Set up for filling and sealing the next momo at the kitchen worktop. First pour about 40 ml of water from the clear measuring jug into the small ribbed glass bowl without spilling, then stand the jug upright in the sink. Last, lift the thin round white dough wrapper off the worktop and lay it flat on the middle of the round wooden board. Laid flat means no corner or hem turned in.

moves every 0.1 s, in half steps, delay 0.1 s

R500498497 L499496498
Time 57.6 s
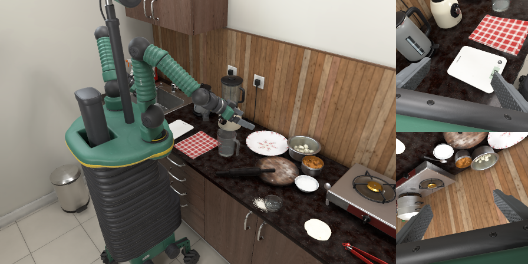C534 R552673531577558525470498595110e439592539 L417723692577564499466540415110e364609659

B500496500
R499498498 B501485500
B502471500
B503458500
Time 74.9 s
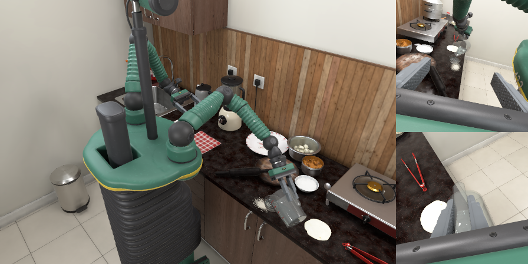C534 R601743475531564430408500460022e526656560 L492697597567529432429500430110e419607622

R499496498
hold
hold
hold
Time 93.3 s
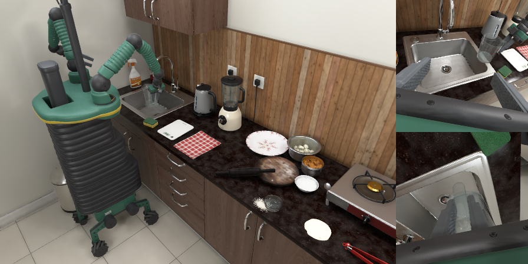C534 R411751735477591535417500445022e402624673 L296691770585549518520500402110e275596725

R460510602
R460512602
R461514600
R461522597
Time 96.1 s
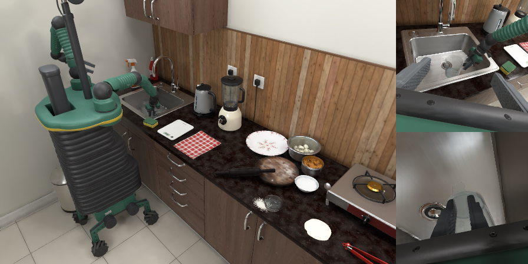C534 R393811775477591535417500445022e388693700 L296703770585549518520500402110e276609725

hold
hold
hold
R499500498
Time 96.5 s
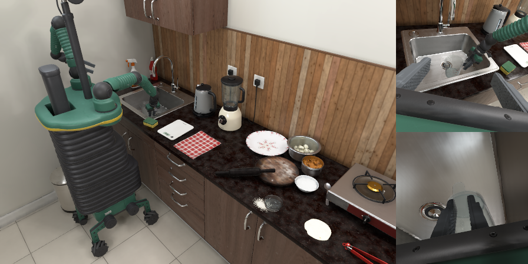C534 R393811775477591535417500445022e388693700 L296703770585549518520500402110e275608725

R499504498
R500508497
R500508497
R500508497
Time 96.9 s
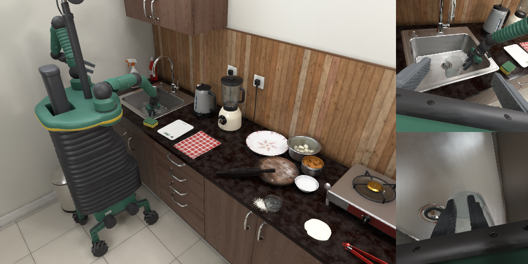C534 R393813775477591535417500445022e388695700 L296703770585549518520500402110e275608725

R498506497
R500494497
hold
R499494498
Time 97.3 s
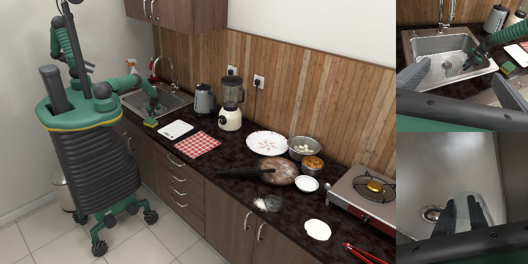C534 R393814775477591535416500445022e388696700 L296703769585549518520500402110e275608725

hold
hold
hold
R500496497500500500528
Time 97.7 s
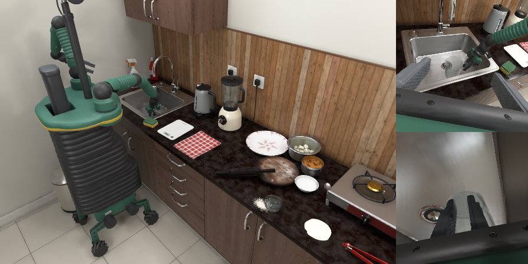C534 R393814775477591535417500445022e388696700 L296703770585549518520500402110e275608725

hold
hold
hold
hold
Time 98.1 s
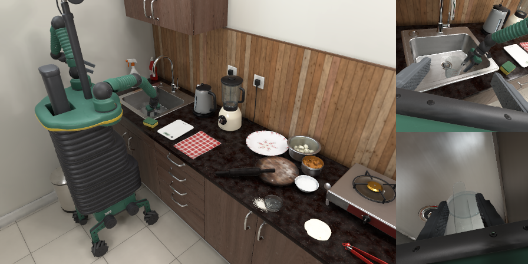C534 R393814775477591535417500445050e388696700 L296703769585549518520500402110e275608725

R503486493
R505472487
R510450480
R515430472
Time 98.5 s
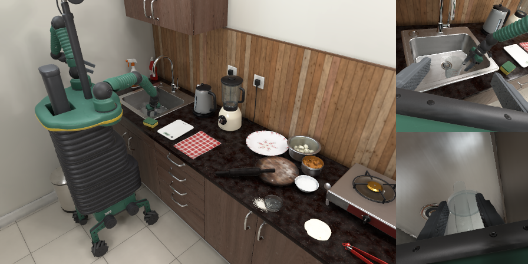C534 R394810774477591535416500445050e389692700 L296703770585549518520500402110e275608725

R516410471
R514394475
R509384481
R503380488
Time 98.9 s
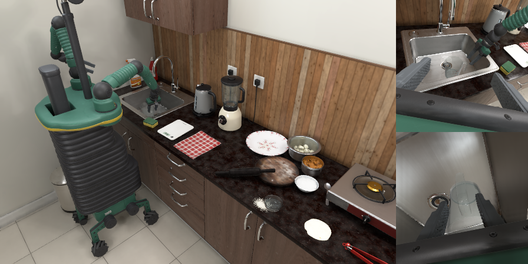C534 R397791769477591536416501445050e393673698 L296703769585549518520500402110e275608725

R505382489
R506382488
R518396467498498497500
R536416440497498492500
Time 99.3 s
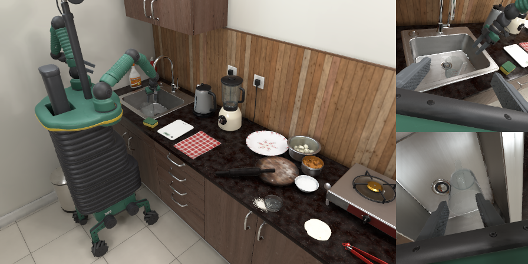C534 R398768767478591536416501445050e391652693 L296703770585549518520500402110e275609725

R549438418496498491500
R557454405495498489500
R561464400495496486500
R564466400495496486500
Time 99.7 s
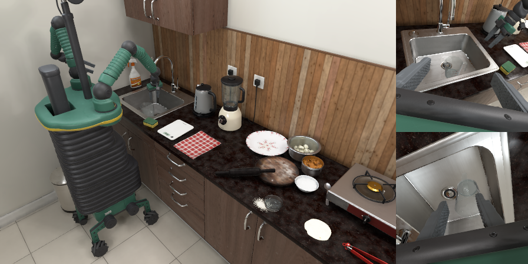C534 R409756750484593533417506444050e391637683 L296703769585549518520500402110e275608725

R564466400495498486500
R563466398493498487500
R563464398493498487500
R564464400495496486500
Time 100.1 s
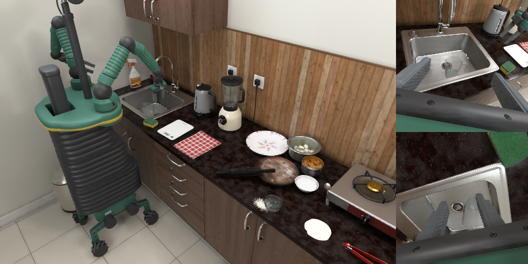C534 R422749731493595531419513442050e392627672 L296703769585549518520500402110e275609725

R562466401495496486500
R563466398493498487500
R561466400493498487500
R561466400495498486500
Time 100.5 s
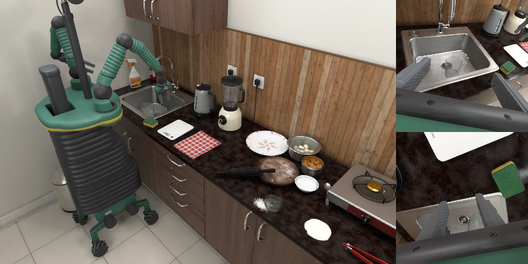C534 R435742711502596528422519440050e391620662 L296703769585549518520500402110e275609725

R562472401495498486500
R564478397495498486500
R564486397496498488500
R564494397496498488500
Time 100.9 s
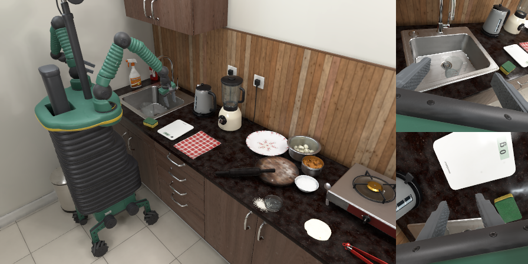C534 R448737690511596525425525438050e391616652 L296703769585549518520500402110e275609725

R564498397495498486500
R563498398495498486500
R557498408495498489500
R549498418496498491500
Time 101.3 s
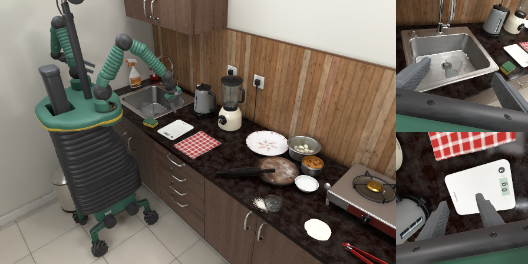C534 R462737670519595523429529436050e395616644 L296703769585549518520500402110e275609725

R532498445497498492500
R514496475
R501496494
hold
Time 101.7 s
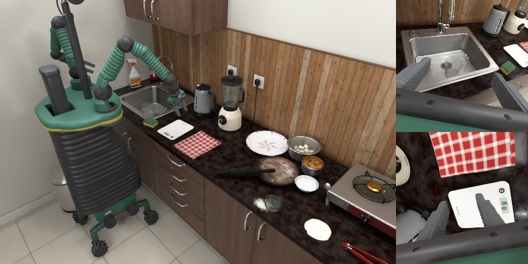C534 R468737661522595522431531435050e398617640 L297703769585549518520500402110e275609725

hold
hold
hold
B500498500
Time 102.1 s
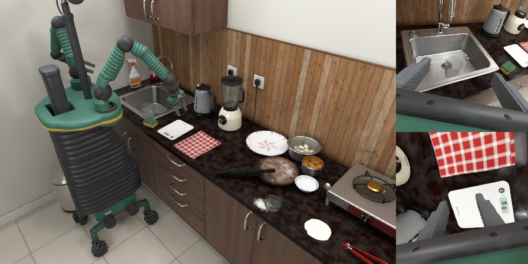C534 R468737661522595521431531435050e398617640 L296703769585549518520500402110e275609725

B500495500
B500490500
B500485500
B499480500
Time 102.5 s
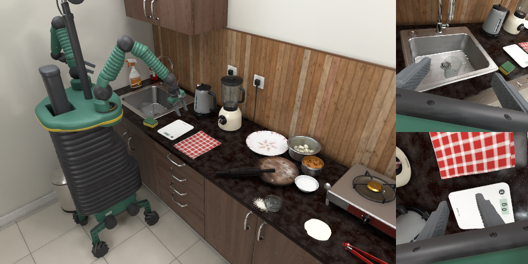C534 R469737659523595521431531435050e399617638 L298703768585549517520500402110e277609724

B499475500
B499471500
B499467500
B499463500
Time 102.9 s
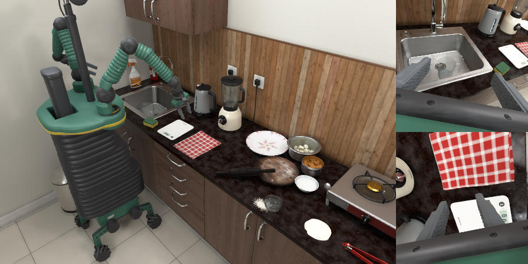C534 R476737650523595521431531435050e406617630 L305703758585549518520500402110e283608715

B499458500
B499454500
B499451500
B499447500
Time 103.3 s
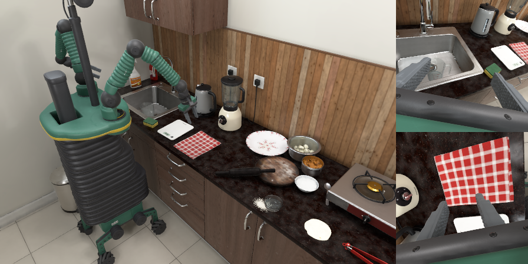C534 R488737635523595521431531435050e417617616 L317703744585549518520500402110e294608701

B499444499
B498441499
B498438500
B498435500
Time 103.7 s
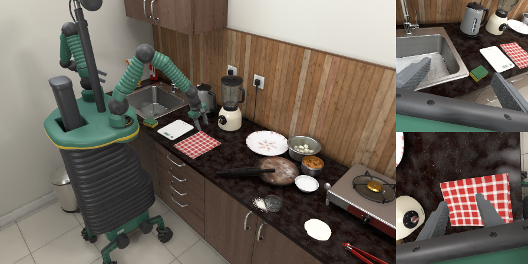C534 R504737615523595521431531435050e432617596 L332703724585549517520500402110e310608682

B499433500
B499431500
B498429500
B498428500
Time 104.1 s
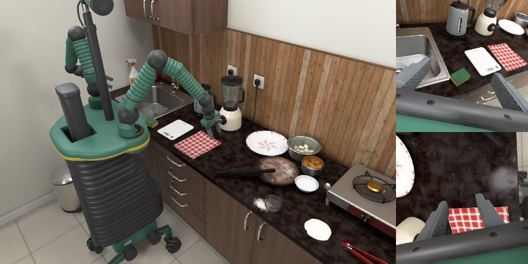C534 R522737592523595521431531435050e450617574 L351703700585549517520500402110e328608659

B498427500
B498426499
B498425499
B498425500
